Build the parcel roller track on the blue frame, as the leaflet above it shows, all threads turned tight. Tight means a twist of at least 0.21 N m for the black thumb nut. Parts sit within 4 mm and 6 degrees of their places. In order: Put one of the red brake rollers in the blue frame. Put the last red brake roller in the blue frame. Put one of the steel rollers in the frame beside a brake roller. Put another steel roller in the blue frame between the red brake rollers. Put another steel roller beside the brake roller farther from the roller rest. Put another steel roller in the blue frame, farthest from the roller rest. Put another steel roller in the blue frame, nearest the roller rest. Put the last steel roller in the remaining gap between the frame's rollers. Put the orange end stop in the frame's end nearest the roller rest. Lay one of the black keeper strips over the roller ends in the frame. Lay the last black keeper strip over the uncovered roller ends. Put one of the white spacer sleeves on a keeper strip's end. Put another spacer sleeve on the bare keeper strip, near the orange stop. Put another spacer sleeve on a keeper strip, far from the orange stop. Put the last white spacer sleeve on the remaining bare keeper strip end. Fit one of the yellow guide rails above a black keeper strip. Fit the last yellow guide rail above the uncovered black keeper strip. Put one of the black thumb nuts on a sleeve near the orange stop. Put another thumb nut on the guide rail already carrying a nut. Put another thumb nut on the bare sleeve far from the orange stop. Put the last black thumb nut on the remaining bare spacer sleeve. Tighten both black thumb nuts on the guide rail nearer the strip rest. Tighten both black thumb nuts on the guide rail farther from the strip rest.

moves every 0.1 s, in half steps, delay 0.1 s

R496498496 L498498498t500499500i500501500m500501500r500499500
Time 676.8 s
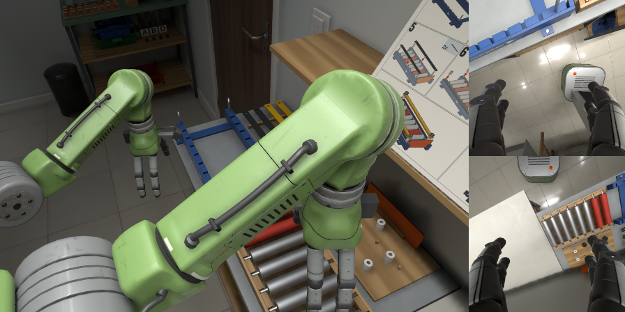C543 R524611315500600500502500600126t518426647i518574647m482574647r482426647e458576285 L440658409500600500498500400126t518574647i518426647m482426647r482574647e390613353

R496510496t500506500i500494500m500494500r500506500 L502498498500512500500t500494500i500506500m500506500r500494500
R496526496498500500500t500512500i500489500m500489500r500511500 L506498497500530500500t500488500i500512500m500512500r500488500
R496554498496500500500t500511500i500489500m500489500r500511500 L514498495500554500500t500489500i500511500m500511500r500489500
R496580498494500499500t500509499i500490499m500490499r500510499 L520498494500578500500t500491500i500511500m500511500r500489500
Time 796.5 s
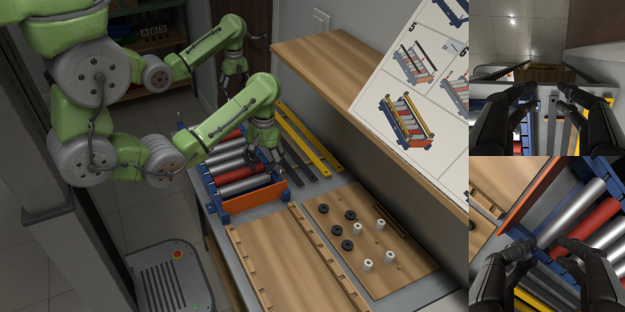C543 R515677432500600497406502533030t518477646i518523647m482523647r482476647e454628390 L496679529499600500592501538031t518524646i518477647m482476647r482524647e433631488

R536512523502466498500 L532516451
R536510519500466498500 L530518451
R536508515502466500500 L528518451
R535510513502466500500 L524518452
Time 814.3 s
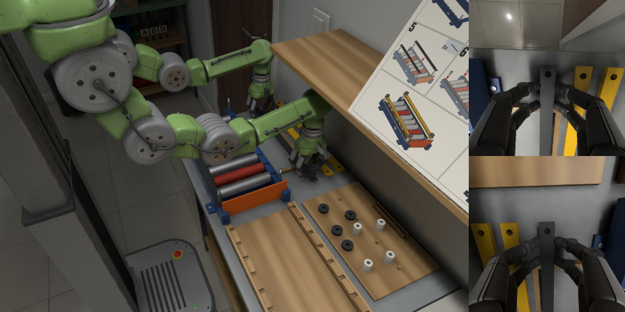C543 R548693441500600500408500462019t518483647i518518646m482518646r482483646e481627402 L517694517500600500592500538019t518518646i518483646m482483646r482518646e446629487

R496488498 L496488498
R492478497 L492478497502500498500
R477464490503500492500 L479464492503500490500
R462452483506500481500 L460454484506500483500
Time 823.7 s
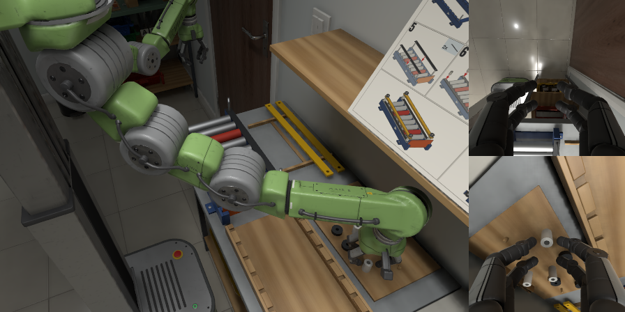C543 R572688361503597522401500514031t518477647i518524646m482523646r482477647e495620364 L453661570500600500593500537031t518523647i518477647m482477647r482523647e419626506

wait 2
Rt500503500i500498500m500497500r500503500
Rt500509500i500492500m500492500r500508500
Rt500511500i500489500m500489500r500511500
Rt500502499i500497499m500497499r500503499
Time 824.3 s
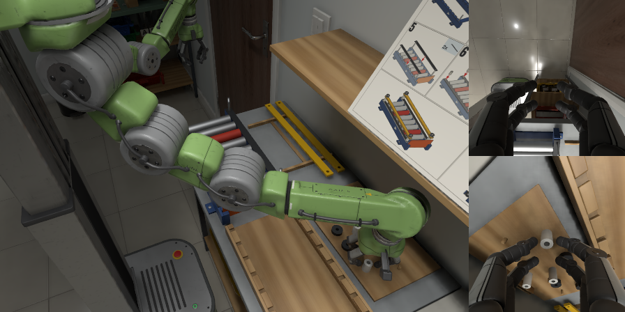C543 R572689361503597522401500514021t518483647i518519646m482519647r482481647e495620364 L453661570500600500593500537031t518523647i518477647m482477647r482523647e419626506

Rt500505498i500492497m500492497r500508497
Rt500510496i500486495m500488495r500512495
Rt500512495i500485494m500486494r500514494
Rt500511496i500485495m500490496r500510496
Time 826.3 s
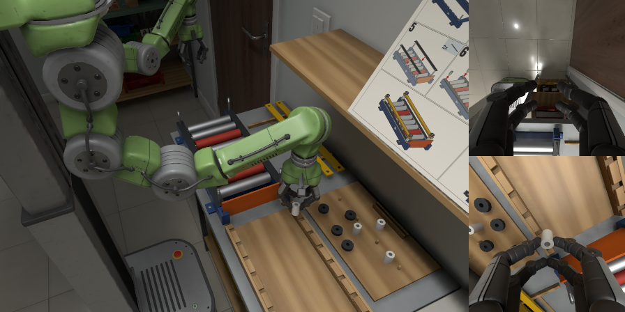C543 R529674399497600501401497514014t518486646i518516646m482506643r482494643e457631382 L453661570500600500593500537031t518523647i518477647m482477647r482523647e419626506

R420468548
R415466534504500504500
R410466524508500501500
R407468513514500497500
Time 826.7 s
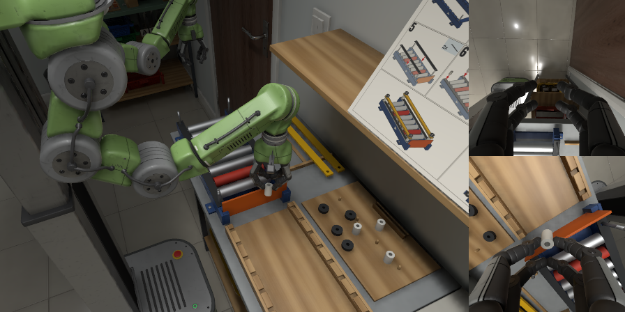C543 R511667409495600502401495514014t518486646i518516646m482506643r482494643e443628380 L453662570500600500593500537031t518523647i518477647m482477647r482523647e419626506

R404468503518500494500
R403468497520500494500
R407470495520502494500 L500498498
R425480495518502496500
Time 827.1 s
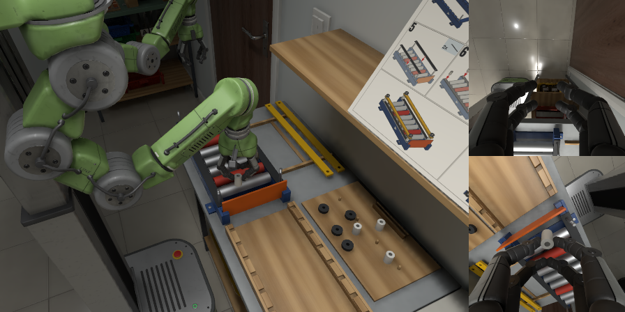C543 R491660410501599515401499514014t518486646i518516646m482506643r482494643e424631371 L453661570500600500593500537031t518523647i518477647m482477647r482523647e419626506

R449492497512500499500
R474504500
R492510505502500500500
R500510504
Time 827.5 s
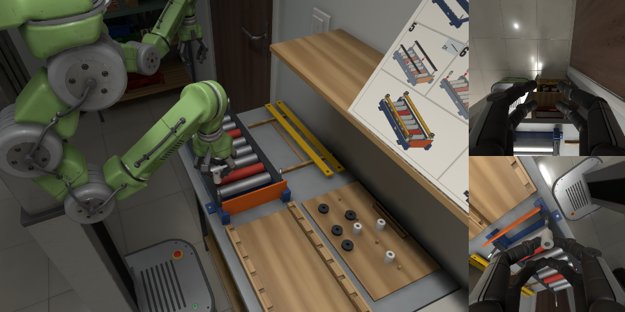C543 R482658410503598522401500514014t518486646i518516646m482506643r482494643e417633368 L453661570500600500593500537031t518523647i518477647m482477647r482523647e419626506

R498508500500500502500
R498504498
hold
hold
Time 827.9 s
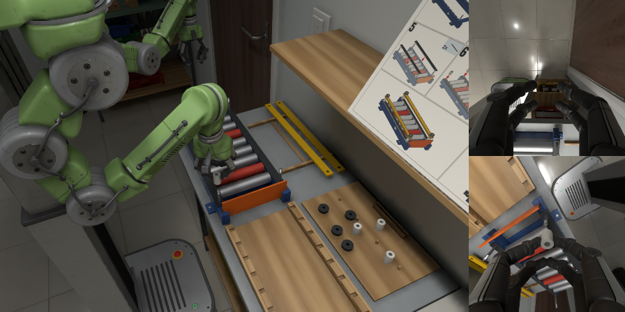C543 R482660411503598522401500514014t518486646i518516646m482506643r482494643e418634368 L453662570500600500593500537031t518523647i518477647m482477647r482523647e419626506

hold
hold
Re481462490
Re481462490
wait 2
R499502494
R499506490
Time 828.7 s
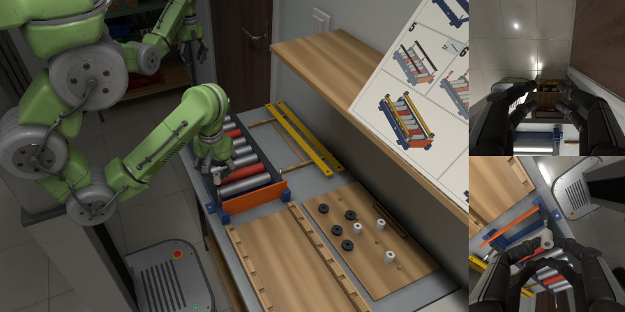C543 R482660411503598522401500514014t518486646i518516646m482506643r482494643e417634368 L453662570500600500593500537031t518523647i518477647m482477647r482523647e419626506

R499510486502500498500e484498499
R499514484e482498500
R499514486
R499514492
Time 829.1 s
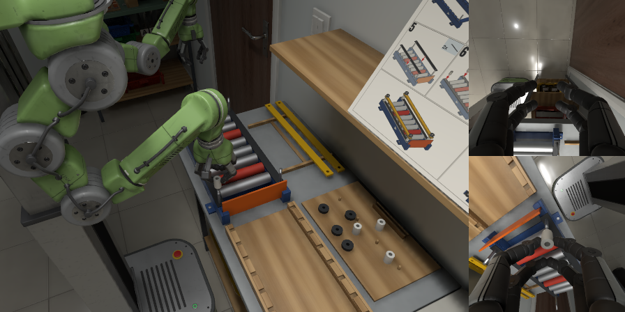C543 R482663408503597523401500514014t518486646i518516646m482506643r482494643e414634368 L453662570500600500593500537031t518523647i518477647m482477647r482523647e419626506

R500512496
R500510498
hold
hold
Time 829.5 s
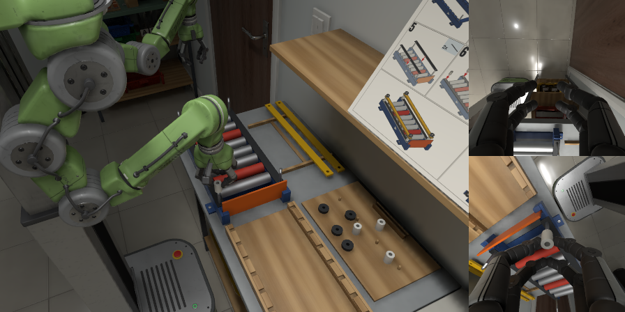C543 R482665408504597523401500514014t518486646i518516646m482506643r482494643e414635368 L453662570500600500593500537031t518523647i518477647m482477647r482523647e419626506

hold
R498508496
R498518496
R500530498
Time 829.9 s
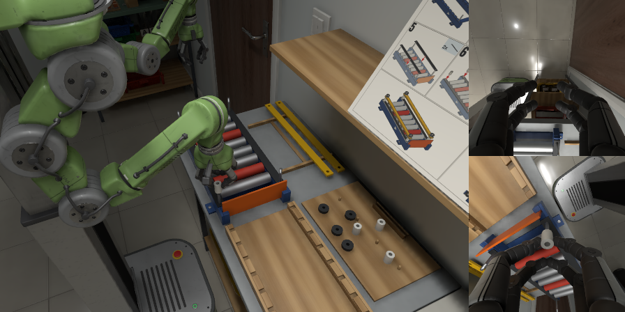C543 R482667408504597523401500514014t518486646i518516646m482506643r482494643e413636368 L453662570500600500593500537031t518523647i518477647m482477647r482523647e419626506

R500538498
R498540498
R498534498
R500522498
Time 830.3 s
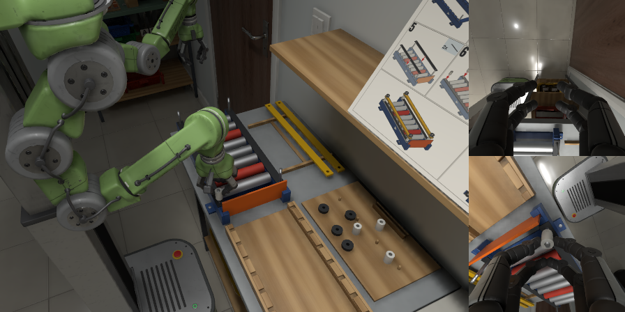C543 R482675408503597523401500514014t518486646i518516646m482506643r482494643e411638367 L453662570500600500593500537031t518523647i518477647m482477647r482523647e419626506

R500512496
R498506496
hold
hold
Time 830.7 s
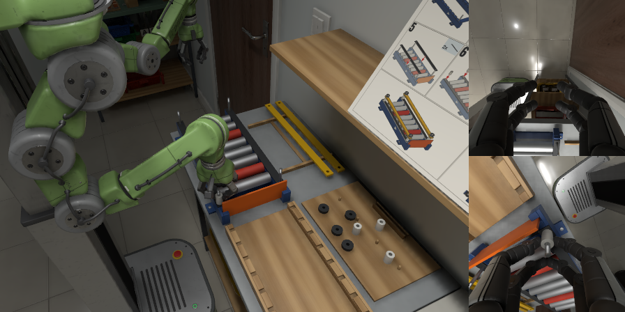C543 R482677408504597523401500514014t518486646i518516646m482506643r482494643e411638367 L453662570500600500593500537031t518523647i518477647m482477647r482523647e419626506

hold
Rt500505498i500492497m500497498r500504498
Rt501500500i500499500m500499500r500501500
Rt500499500i500501500m500501500r500499500
Rt500499500i500501500m500502500r500498500
Rt500498500i500502500m500502500r500498500
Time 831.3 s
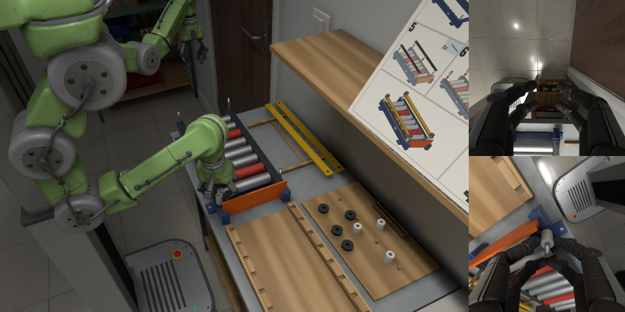C543 R482677408504597523401500514018t519484647i518518646m482507643r482492643e411638367 L453662570500600500593500537031t518523647i518477647m482477647r482523647e419626506

Rt500497500i500502500m500503500r500497500
Rt500493500i500507500m500511502r500490502
Ri500505500m500513502r500488502
Ri500503500m500511502r500489502
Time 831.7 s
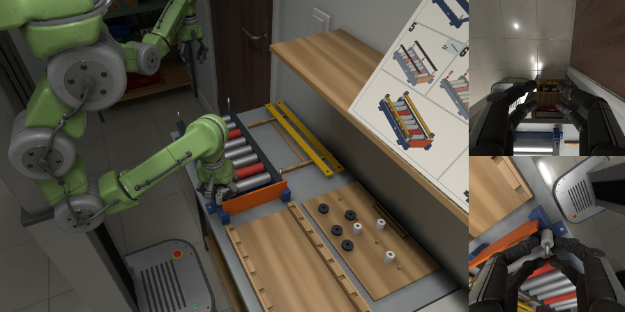C543 R482677408504597523401500514029t519478647i518523646m482516645r482484645e411638367 L453662570500600500593500537031t518523647i518477647m482477647r482523647e419626506

Rr500493502
R500490498m500504501
R500476498
R498462498
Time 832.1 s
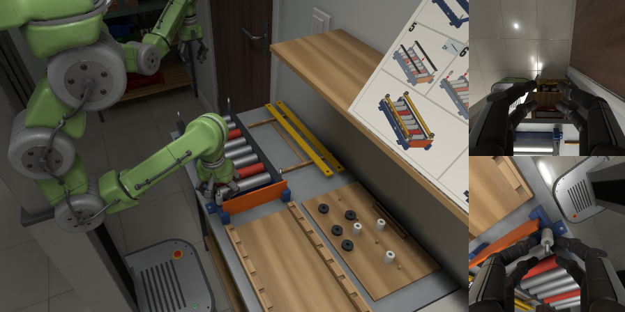C543 R482675408504597523401500514031t519477647i518524646m482523646r482477647e411638367 L453662570500600500593500537031t518523647i518477647m482477647r482523647e419626506

R498448498r500499500
R504450500
R514470501498502502500
R539488504494510503500
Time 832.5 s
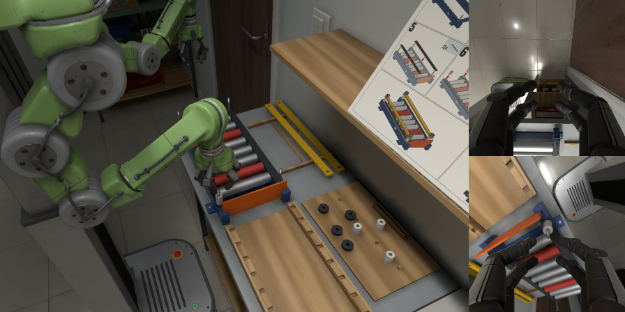C543 R483666408503597522401500515031t519477647i518524646m482523646r482477647e415635369 L453661570500600500593500537031t518523647i518477647m482477647r482523647e419626506

R571496509488518503500
R595500511484522503500
R603502510484524503500
R603506506486524501500
